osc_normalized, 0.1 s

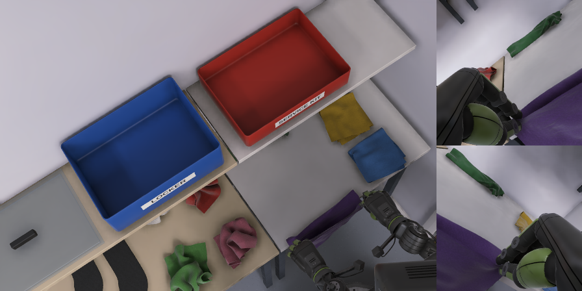R 349 -209 40, 44 -2 -90, 90 -2 44, 0, tips 13 41 125, 23 50 126, 3 51 126, -12 47 122, -28 48 109. L 351 32 41, 44 0 -90, -90 1 -44, 0, tips 15 -38 125, 23 -49 125, 4 -48 125, -13 -47 122, -28 -49 109. Base. Camera 52 321 1932, 36 -13 -92, -55 -83 -10

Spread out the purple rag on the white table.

[0.000, 0.000, 0.000, 0.000, 0.000, 0.000, 1.00, 0.000, 0.000, 0.000, 0.000, 0.000, 0.000, 0.000, 0.000, 0.000, 0.000, 0.000, 0.000, 0.000, 0.000, 0.000, 0.000, 0.000, 0.000, 0.000, 0.000, 0.000, 1.00, 0.000, 0.000, 0.000, 0.000, 0.000, 0.000, 0.000, 0.000, 0.000, 0.000, 0.000, 0.000, 0.000, 0.000, 0.000, 0.000, 0.000, 0.000]
